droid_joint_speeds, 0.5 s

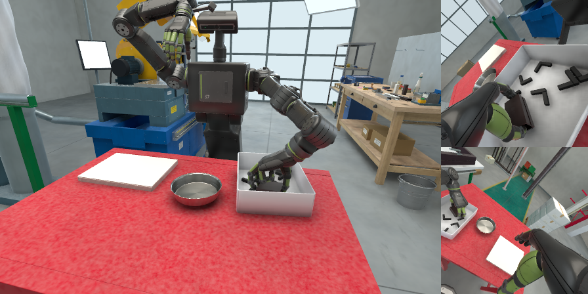R joints 142 29 -86 108 -74 96 -100, 357 -57 390, 0 0 -100, 100 0 0, 96, tips 15 -12 123, 21 106 124, 4 106 125, -13 107 122, -28 104 102. L joints 81 21 -53 12 90 -103 -112, 587 291 34, 0 0 -100, 25 97 0, 64, tips 15 -12 124, 24 -84 125, 6 -98 125, -10 -43 56, -22 -41 51. Torso joints 459. Camera 1216 278 399, -91 -20 -36, -22 97 1

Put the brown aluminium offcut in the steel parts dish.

[0.00, 0.00, 0.00, -0.01, 0.00, 0.00, -0.01, 0.00, 0.000, 0.000, 0.000, 0.000, 0.000, 0.000, 0.000, 0.000, 0.000, 0.000, 0.000, 0.000, 0.000, 0.000, 0.000, -0.01, 0.05, -0.12, 0.09, 0.13, 0.00, 0.04, 0.49, 0.000, 0.000, 0.000, 0.000, 0.000, 0.000, 0.000, 0.000, 0.000, 0.000, 0.000, 0.000, 0.000, 0.000, 0.000, -0.003]
